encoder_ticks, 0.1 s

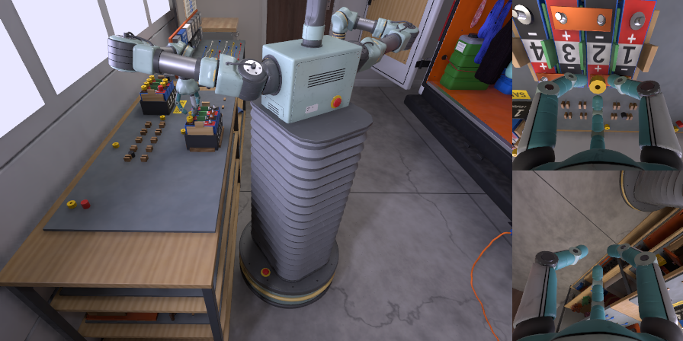R joints 120 85 -108 125 -123 122 108, 328 -421 232, 0 0 -100, 33 94 0, 34, tips 0 -25 146, 22 12 147, -22 12 147. L joints 118 62 -126 125 -111 88 -146, 387 317 165, 0 0 -100, -100 -3 0, 36, tips 0 26 147, 23 -13 146, -22 -13 146. Torso joints 378. Base. Camera -691 615 729, 67 -39 -64, -50 -87 1
3413,3013,821,3475,652,3431,3280,34,0,-25,146,22,12,147,-22,12,147,3396,2756,609,3472,781,3049,391,36,0,26,147,23,-13,146,-22,-13,146,378,0,0,2048

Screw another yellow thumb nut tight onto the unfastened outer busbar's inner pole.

3413,3013,821,3475,652,3431,3280,35,0,-25,146,22,13,147,-22,13,147,3415,2758,613,3471,793,3068,377,36,0,26,147,23,-14,146,-22,-13,147,378,0,0,2048
